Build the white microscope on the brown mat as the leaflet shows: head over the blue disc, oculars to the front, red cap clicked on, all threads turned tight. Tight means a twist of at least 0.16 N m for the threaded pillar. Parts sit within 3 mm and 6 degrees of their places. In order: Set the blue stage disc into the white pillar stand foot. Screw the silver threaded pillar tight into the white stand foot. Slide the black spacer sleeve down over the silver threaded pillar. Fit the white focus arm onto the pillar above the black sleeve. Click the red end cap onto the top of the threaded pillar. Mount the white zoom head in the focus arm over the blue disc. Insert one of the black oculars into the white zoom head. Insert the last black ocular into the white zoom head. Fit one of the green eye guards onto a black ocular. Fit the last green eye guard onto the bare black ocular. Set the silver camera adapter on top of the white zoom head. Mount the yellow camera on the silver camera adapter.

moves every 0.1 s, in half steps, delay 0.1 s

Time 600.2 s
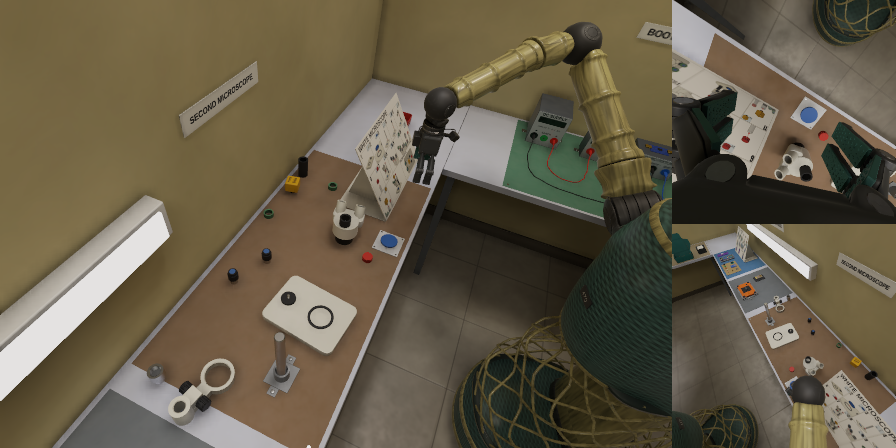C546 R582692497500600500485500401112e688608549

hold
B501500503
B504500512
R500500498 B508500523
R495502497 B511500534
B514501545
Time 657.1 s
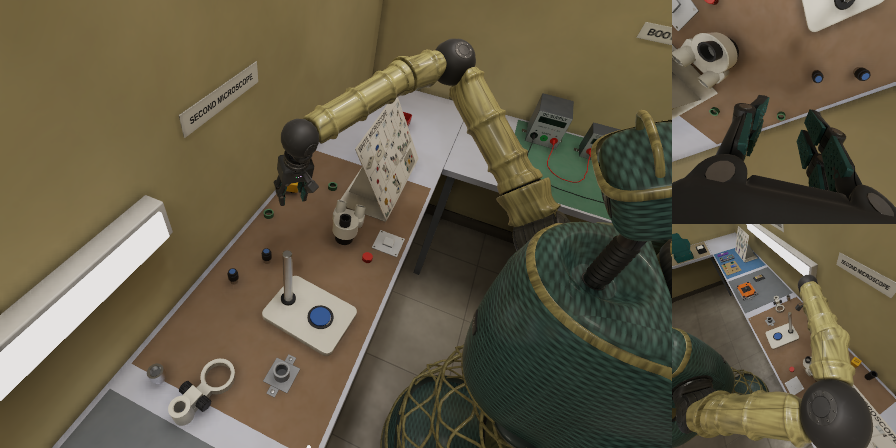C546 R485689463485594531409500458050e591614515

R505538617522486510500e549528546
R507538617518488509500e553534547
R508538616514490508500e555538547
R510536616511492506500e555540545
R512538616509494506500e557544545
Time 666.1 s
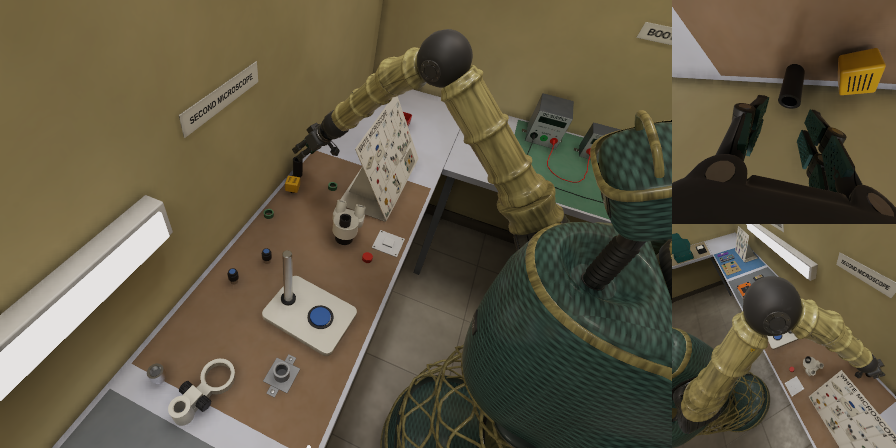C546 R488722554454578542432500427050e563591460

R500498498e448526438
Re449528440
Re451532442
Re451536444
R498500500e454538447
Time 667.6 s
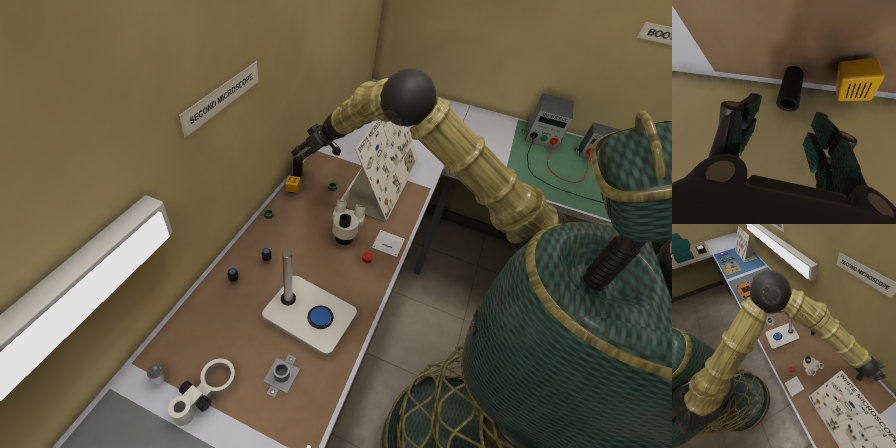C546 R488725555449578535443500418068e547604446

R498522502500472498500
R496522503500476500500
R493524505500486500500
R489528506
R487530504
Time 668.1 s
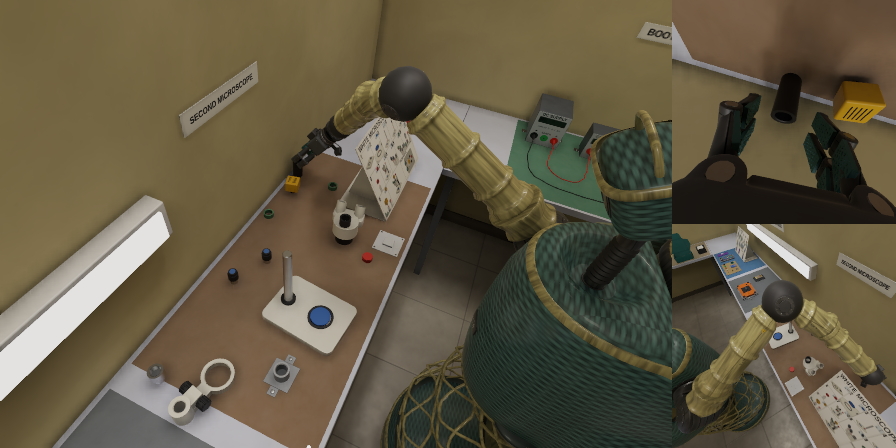C546 R486732556444579526458500409068e546608454

R487530504
R487528504e485526507
R487530504e485528507
R487526504e487524508
R491520504
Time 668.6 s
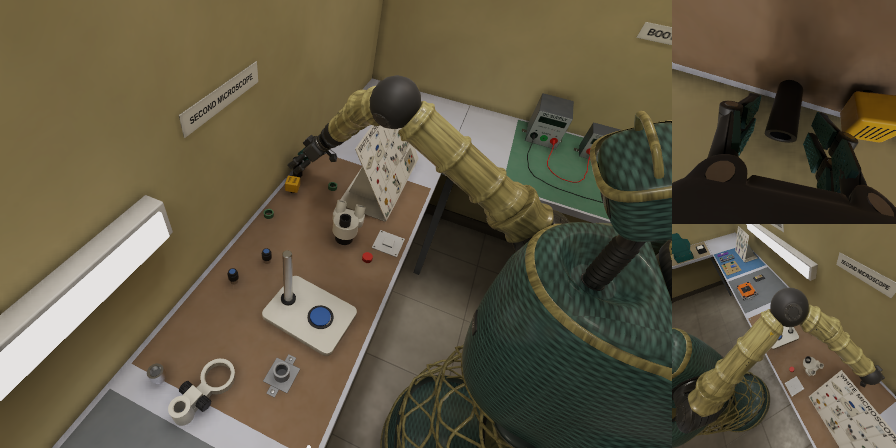C546 R482741557444579526458500409068e543615457

R496510501
hold
hold
R500498500500500500460
R500500500500500500460
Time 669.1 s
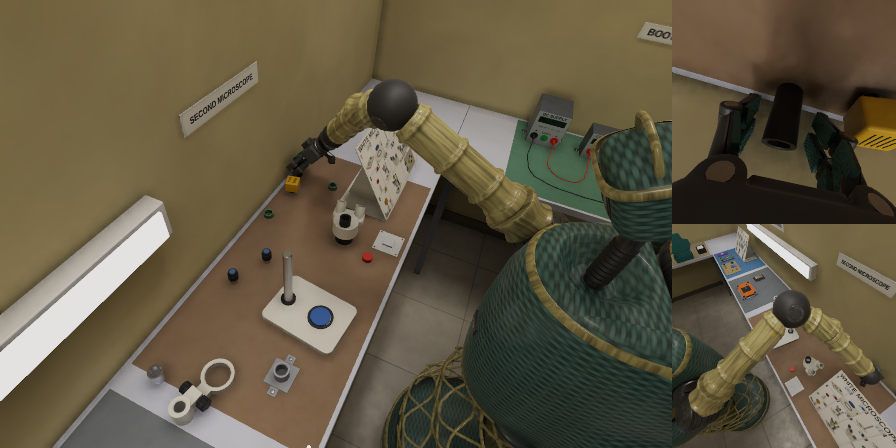C546 R482742558444579526458500409068e542616457

R502500500500500500460
R502498500500500500467
hold
hold
hold
R500498498
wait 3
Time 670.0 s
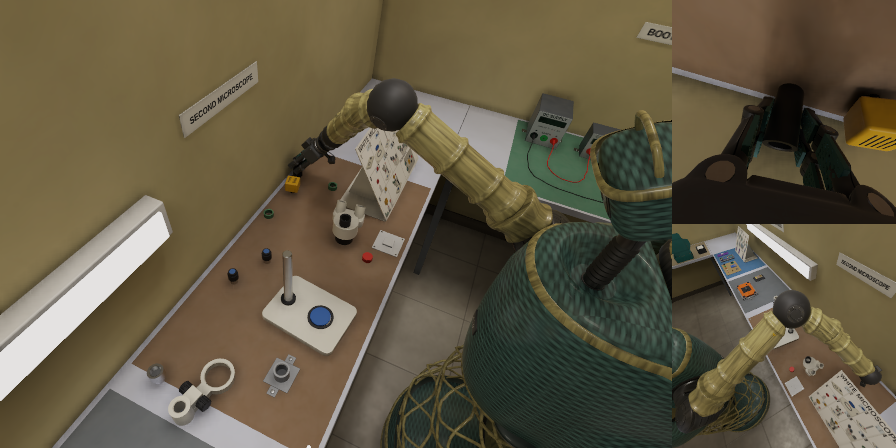C546 R482742558444579526458500409037e542616458

R504474497
R507448493
R514416485
R520394478
R526380473
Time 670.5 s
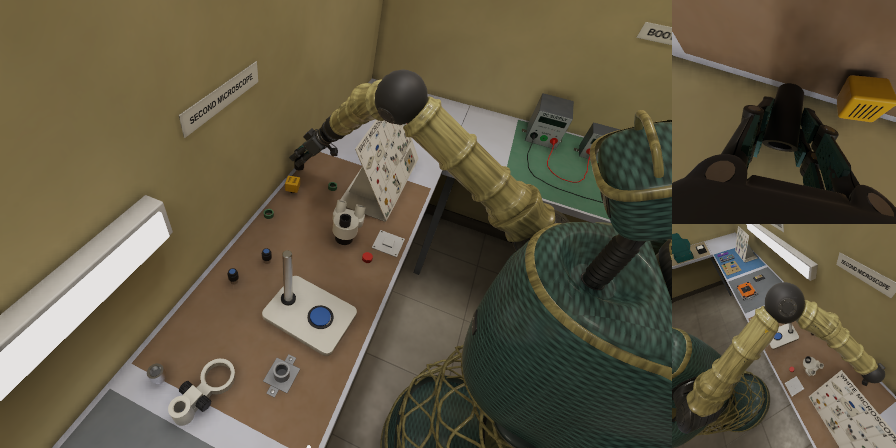C546 R484726555444579526458500409037e548605451

R533376470
R538376465
R544382462
R555398454
R566418446
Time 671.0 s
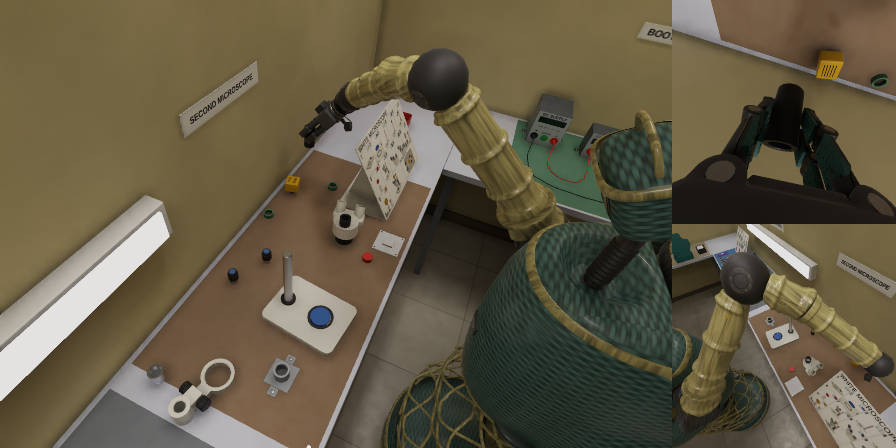C546 R496694545444579527458501409037e560586432

R574444438
R578468435
R569486443
R557494453
R539498467
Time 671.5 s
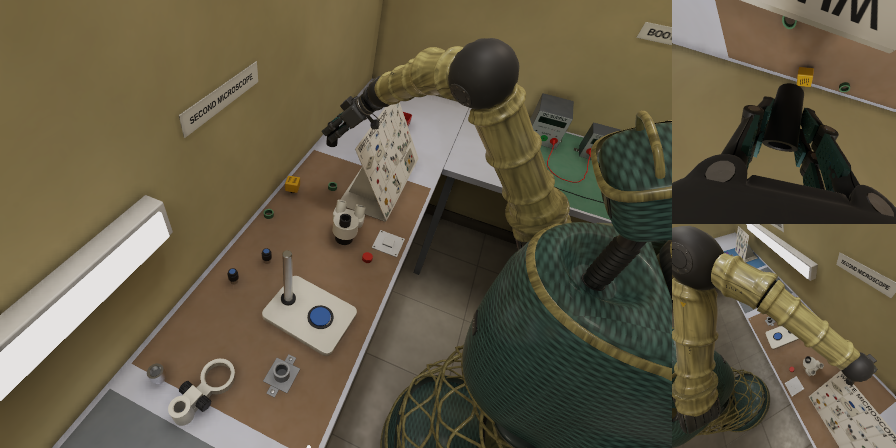C546 R515685530444579527458501409037e572575416

R525500479
R512500490
hold
hold
hold
Re514490512
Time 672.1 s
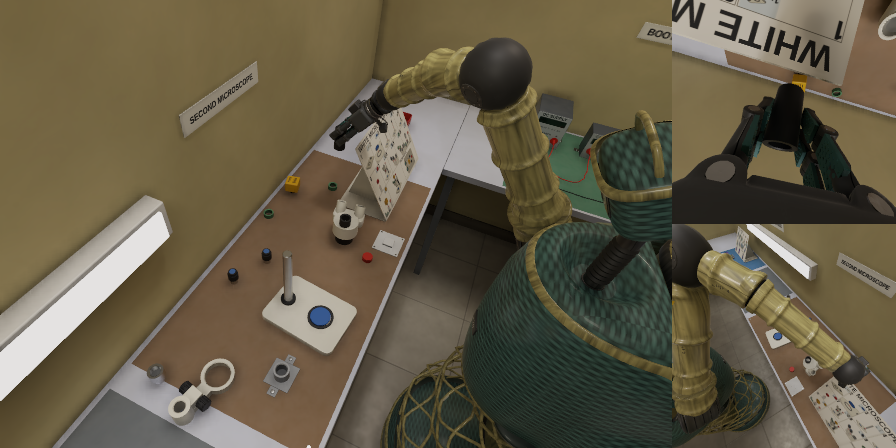C546 R518685527445579526458501409037e574574414

Re535476524
Re547470534
R502500500e542474533
Re526486520
hold
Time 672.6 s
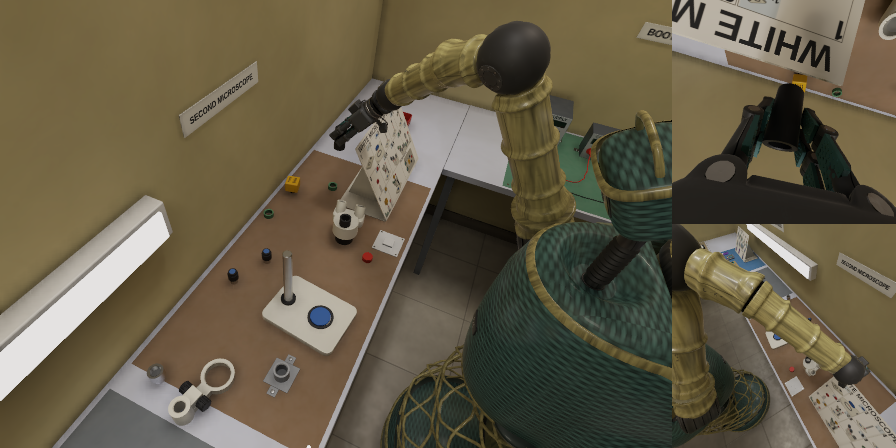C546 R518685527444579526458501409037e583569420

hold
hold
hold
B500500501
B500500505
B500500514
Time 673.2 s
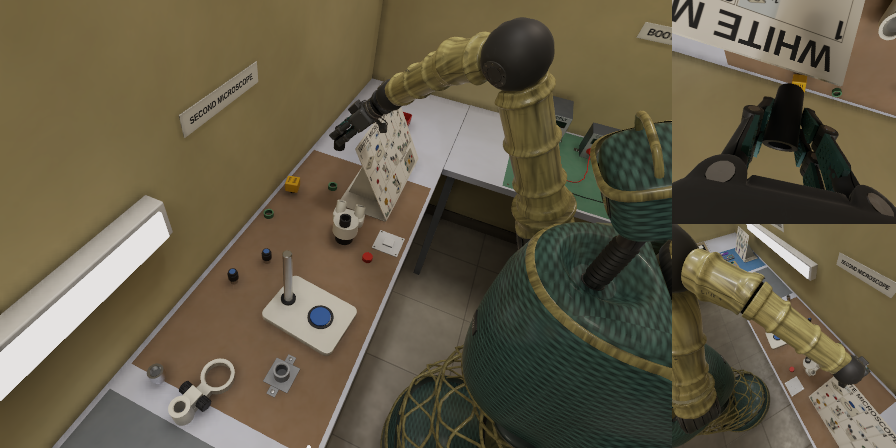C546 R518685527444579526458501409037e583568421

B500500525
R497498496 B500500535
B500500544
R499498496 B500500552
R499498496 B500500559
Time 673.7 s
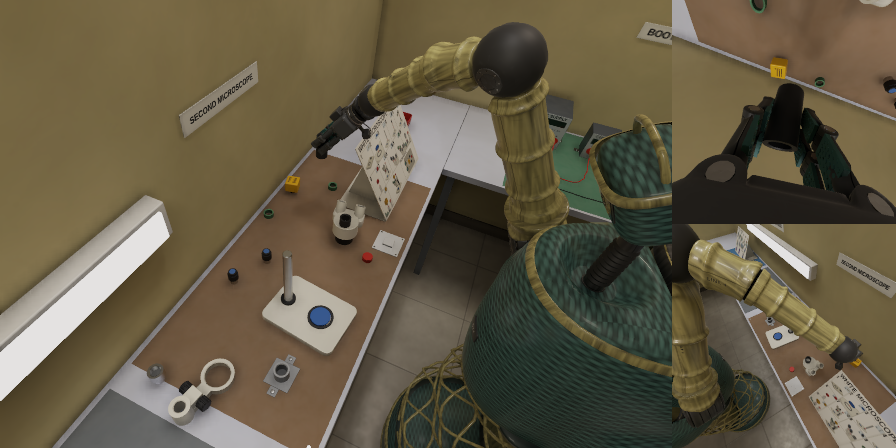C546 R501685512442579520468500405037e577568413

B500500565
B500500570
R500498498 B500500575
B500500577
R500498498 B500500578
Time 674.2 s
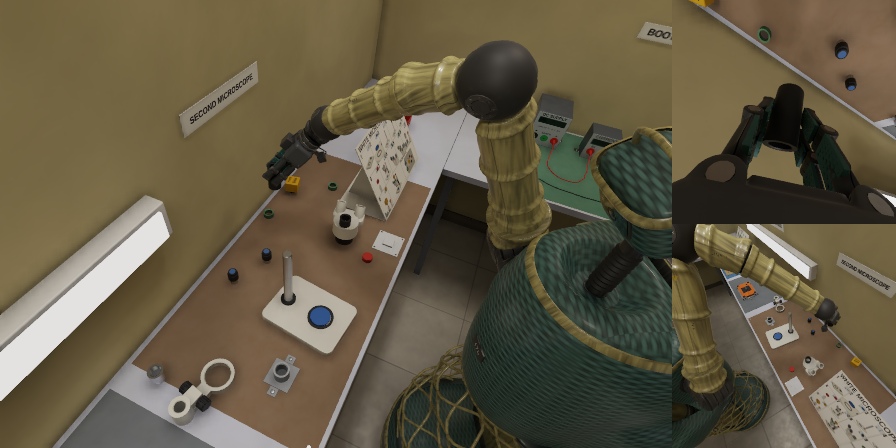C546 R464685463439579503496501400037e565569388

B500500578
B500500576
B500500573
B500500570
B500500564
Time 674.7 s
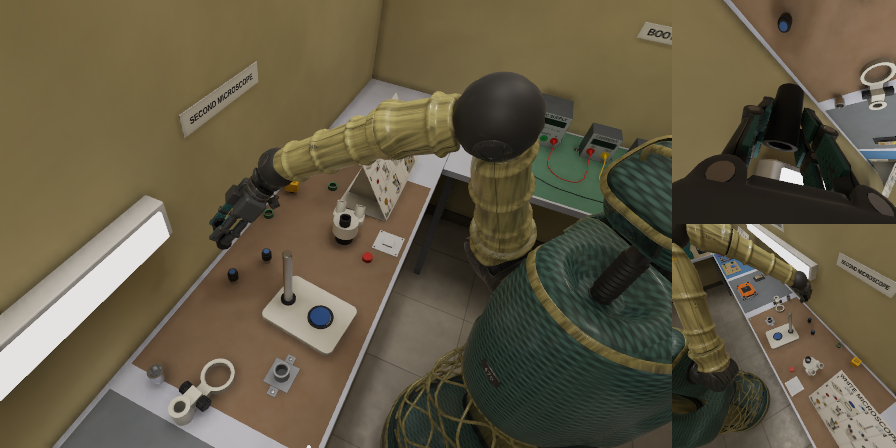C546 R444685411440579487522501403037e561569367

B500500557
R502498502 B500500550
B500500542
B500500532
R501500504 B500500522
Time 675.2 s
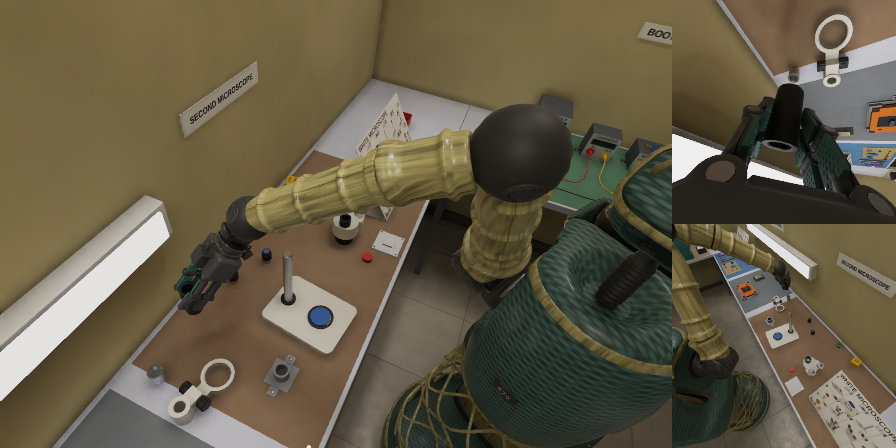C546 R438685364445579474543501410037e562569346

B500500512
R501498504498500500500
hold
hold
hold
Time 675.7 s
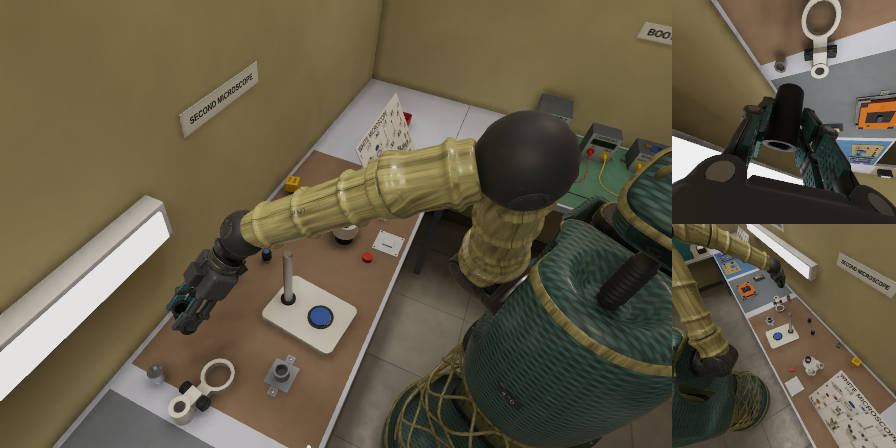C546 R438685358445579471546500411037e562568346

hold
R510488510500492500500
R522478522500484500500
R535468538500474500500
R546462551500462500500
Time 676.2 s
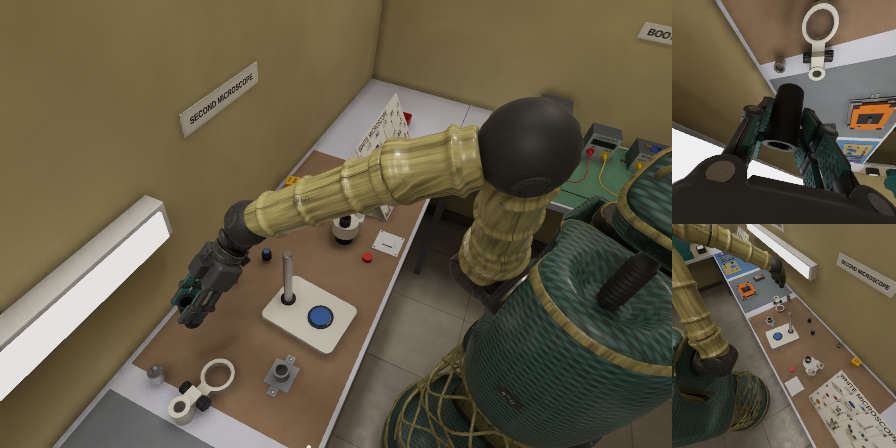C546 R442681363449579466556501417037e564565353

R558458565500452498500e510482543
R567454578500446498500e497504492
R571458579502444500500e480512479
R573466580502442500500e471510497
R576476586500440498500e457512508
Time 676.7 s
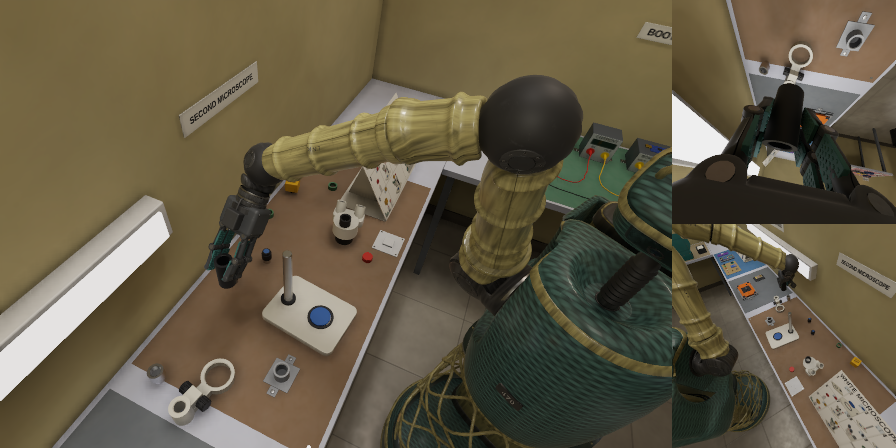C546 R460670383471579445589501455037e563563357

R576486586500440498500e442520504
R571500581502444498500e445516520
R566512574502448498500e457504546
R561520568500454498500e454510537
R552524562500462498500e454514525
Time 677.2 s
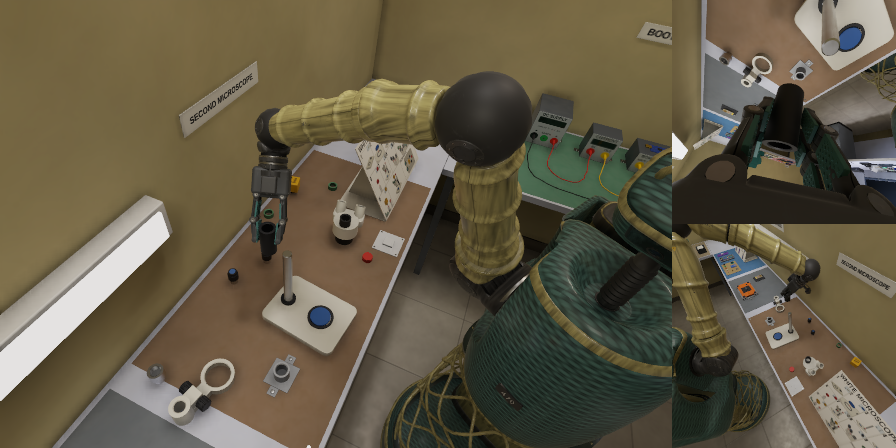C546 R479670405501579438600501503037e550566364

R538528544502470498500e468510526
R530526533502478500500
R523520526502486500500
R513514516500492500500
R505508505
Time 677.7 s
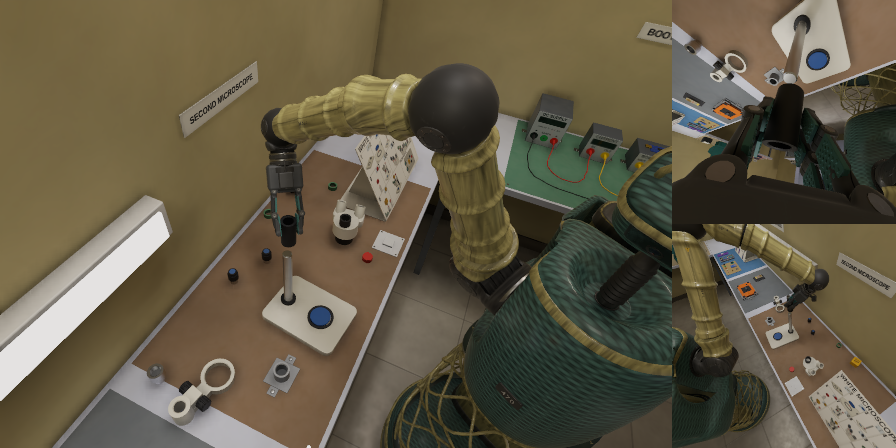C546 R486677414513579440598501521037e545567371

hold
hold
hold
R496514489
R493528481
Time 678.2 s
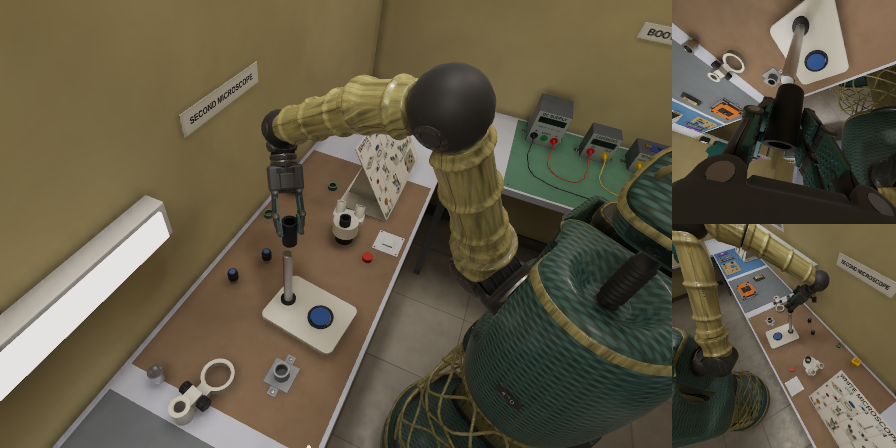C546 R486678414513579440598501522037e544568371

R493532485
R497528492
R502522498
R502520500
R500526500
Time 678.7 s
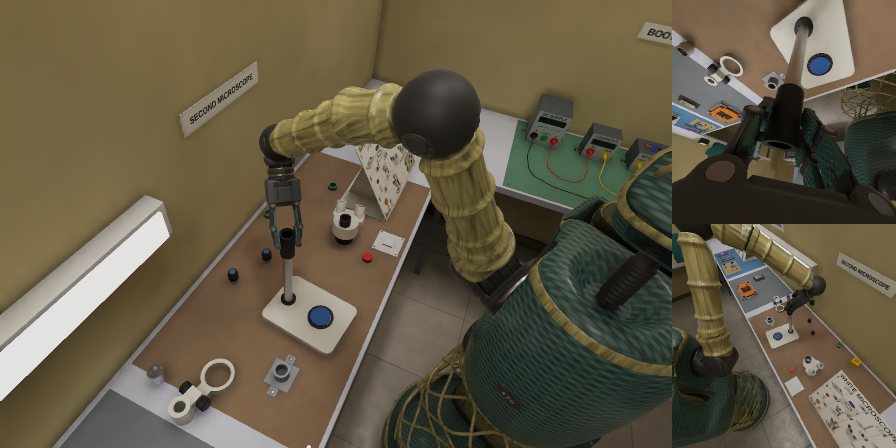C546 R485686412513579440598501522037e540570371

R500538500
R500552500
R502562500
R502568500
R500568498e459522523
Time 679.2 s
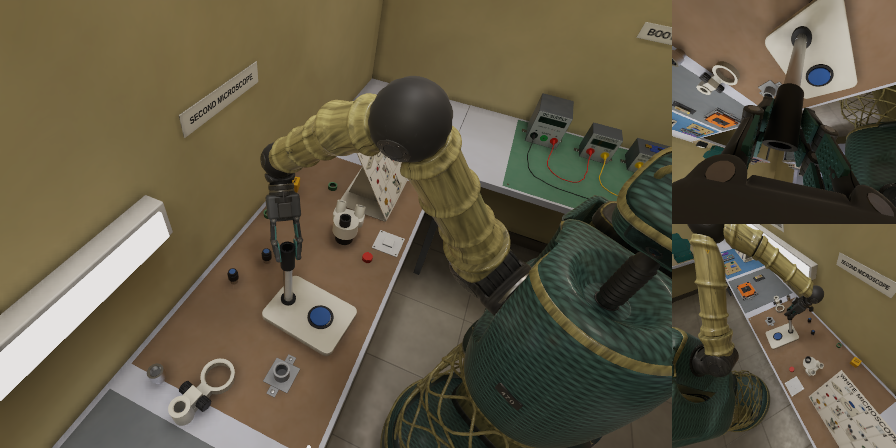C546 R485701411513578439598501522037e530575374

R500568500
R502568500
R502568498
R502566500
R502566500
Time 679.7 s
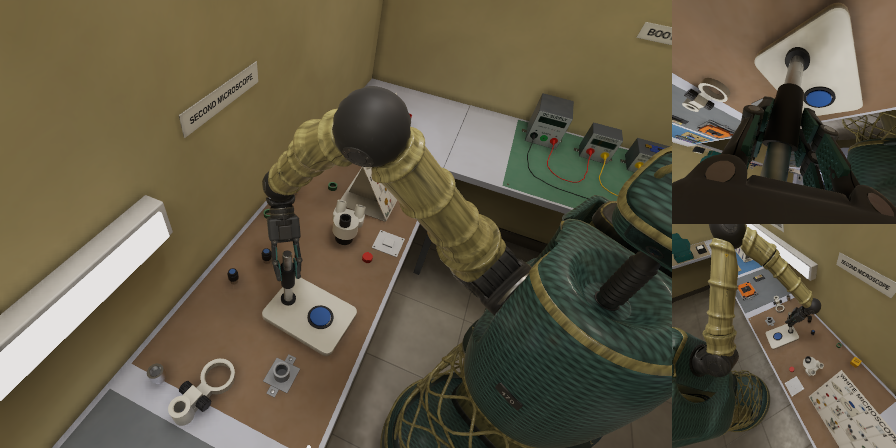C546 R485721411513579439598500522037e518583380

R500564500
R500554498
R502542500e477520520
R502526500
R502514500
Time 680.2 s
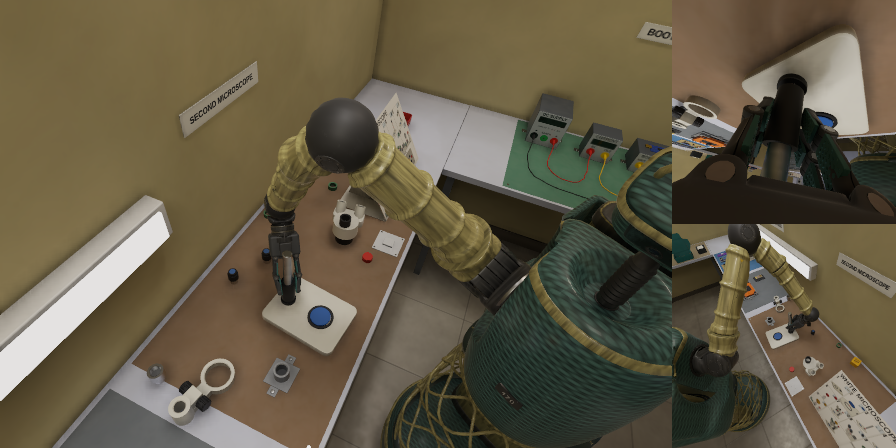C546 R485734411513579439598501522037e511590385

hold
hold
R500498500
hold
hold
hold
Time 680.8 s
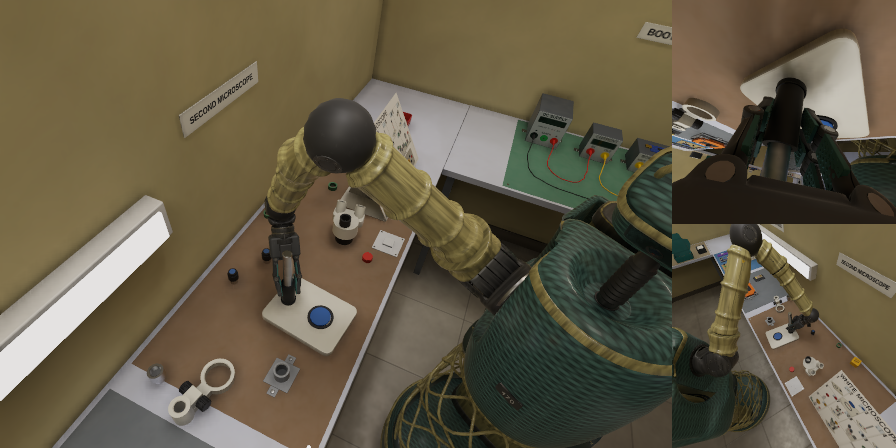C546 R485735412513579440598501521037e510591386

R502500498500500500519
hold
hold
hold
R501492504
R497476517
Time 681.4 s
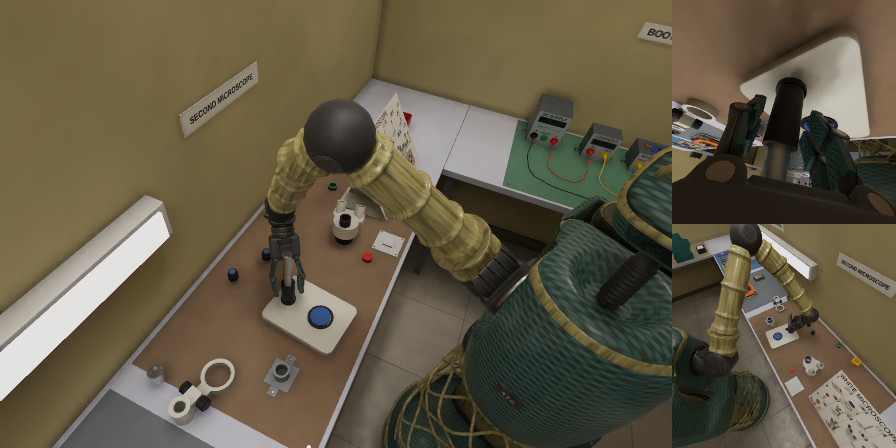C546 R485735411513579440598501521056e510590385

R493460532
R491444542
R490430548500496500500
R485420551502490502500
R478414547506480501500e527476493
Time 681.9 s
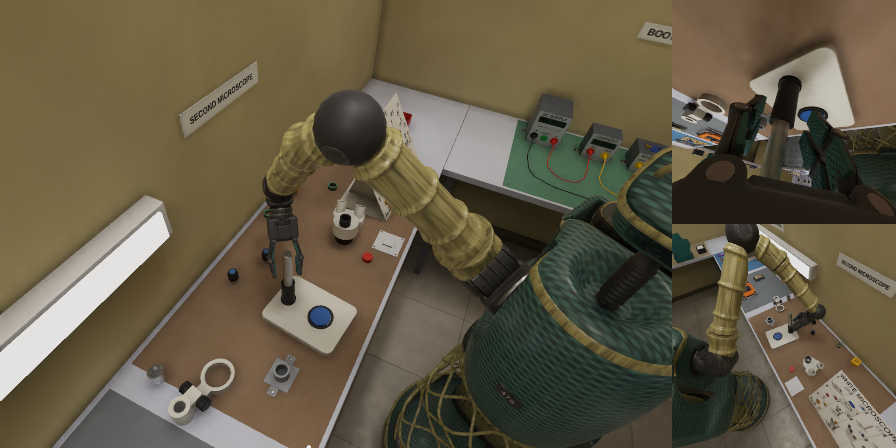C546 R482720422514579440597501524056e515585386

R469406532511466502500e532476474
R464406513515454505500e532478454
R461416485518446509500e534482437
R460432460518442511500e536484429
R461450440517440513500
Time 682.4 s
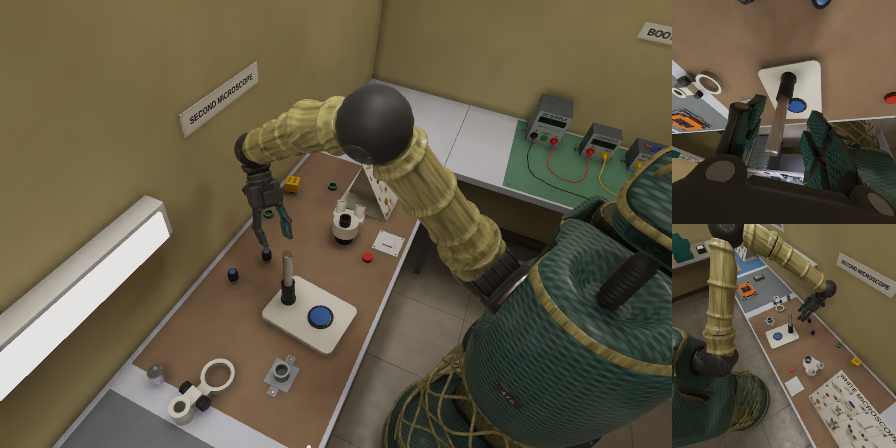C546 R473697426529587459581501559056e525579373

R460464426515440516540e534500407
R460478414513440516540e528518385
R459490404511440516540e532518397
R457502396507440519532
R459510394504442520500
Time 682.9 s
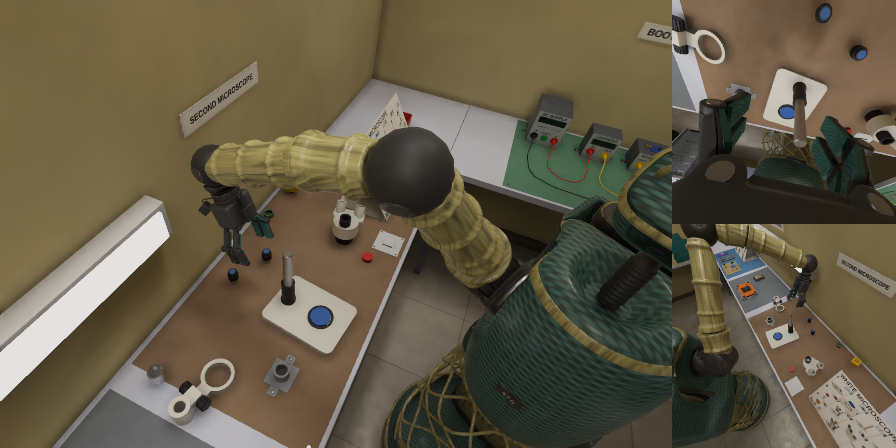C546 R461690403530595489535500594102e535581347

R456518390502442522500
R454528388502442522500
R454538388500442520500
R454548390496442521500e513502481
R455556394492444522500e502500498
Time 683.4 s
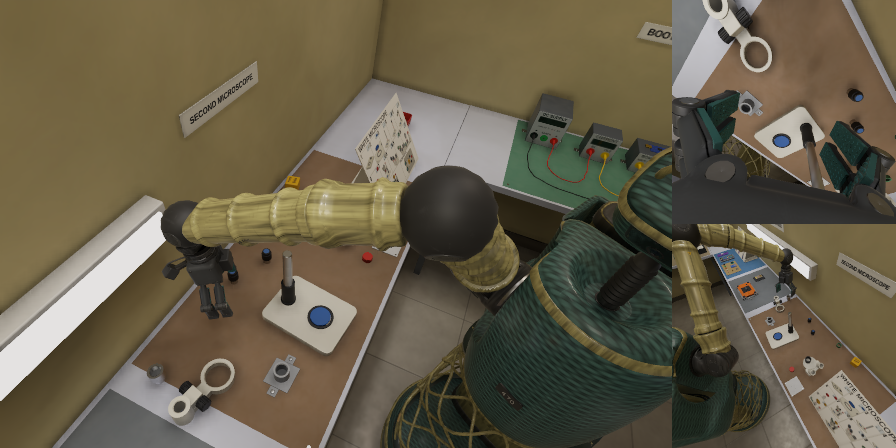C546 R449698372513599503478499598108e542583335

R458562400489446520500e489502508
R461570407489446518500e475506519
R463576419489450516500e466512516
R470574436488456514500e463522507
R478570455488464512500e458518518
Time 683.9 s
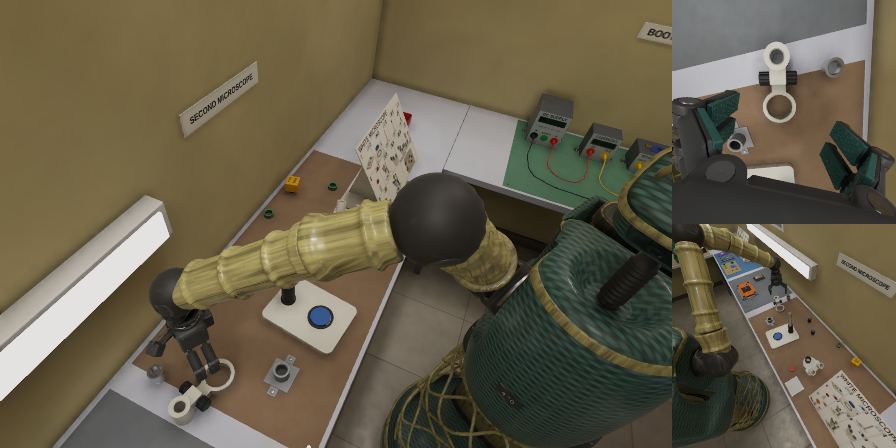C546 R439717347496600497433500574108e535587335

R487562472489472508500e457512534
R491550485493480505500e462508537
R495536493494488503500e471504530
R499522496496494503500
R502510500
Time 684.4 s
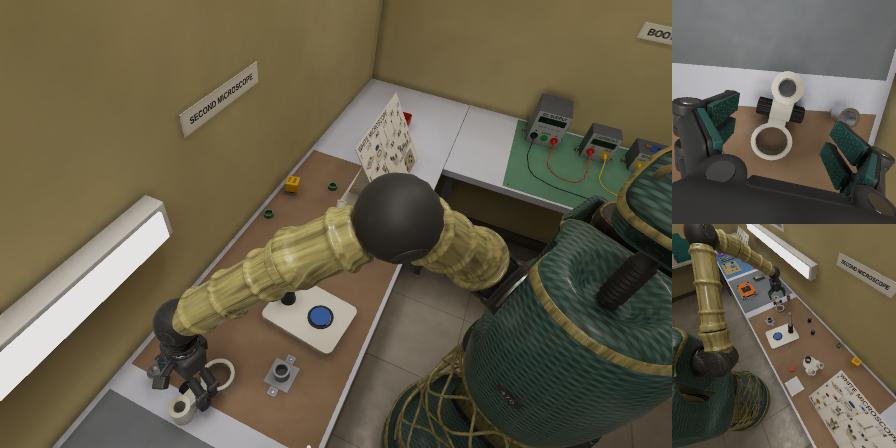C546 R436730340493599490419500559108e527590341

hold
hold
R500498500500500500500
hold
R500500500
R502512500
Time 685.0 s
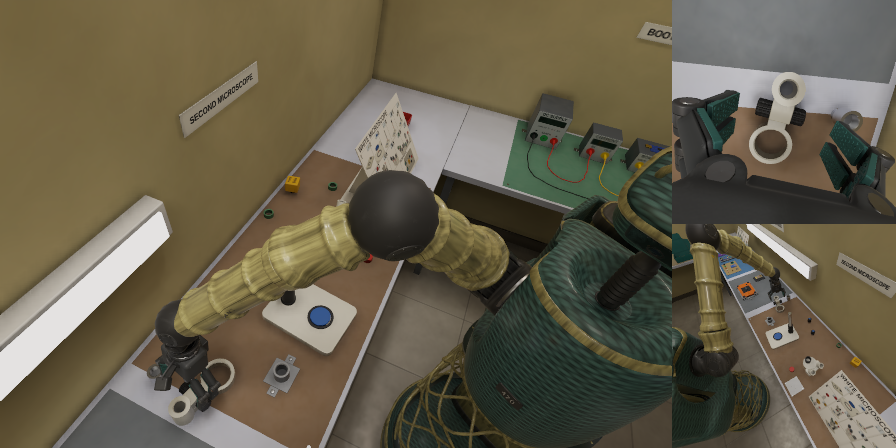C546 R436732340492599489418500558108e526590342

R504528497
R504540497500498500500
R502544498
R502542500
R502536500
